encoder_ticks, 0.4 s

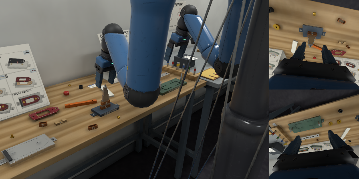R joints 17 -7 133 4 -113 -15, 397 -295 1051, 25 0 -97, 0 100 0, 94. L joints -22 -1 115 -6 -101 22, 447 93 990, 25 1 -97, -3 100 0, 56. Torso joints 809. Base. Camera -304 613 1380, 67 -62 -42, -66 -75 4
2238,1972,3563,2097,767,1881,94,1801,2037,3360,1982,896,2296,56,809,0,0,2048

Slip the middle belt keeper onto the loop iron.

2239,1974,3561,2097,768,1880,94,1949,1888,3392,2038,1024,2086,56,809,0,0,2048
